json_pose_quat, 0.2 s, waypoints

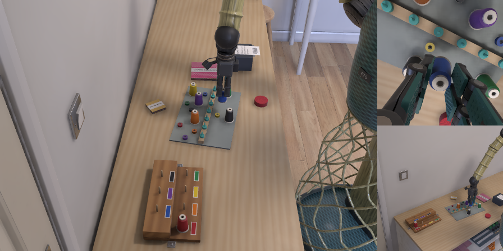R 544 -319 121, 0 -1 -100, -36 -93 0, 26. Base. Camera 1066 863 1080, -23 -71 -67, -95 31 0
{"arm": {"position": [0.544, -0.319, 0.121], "rotation": [0.003, 0.983, -0.182, 0.001], "gripper": 0.026}, "base": [0.000, 0.000, 0.000]}

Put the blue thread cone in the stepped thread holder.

{"arm": {"position": [0.578, -0.282, 0.135], "rotation": [0.002, 0.983, -0.182, -0.001], "gripper": 0.022}}
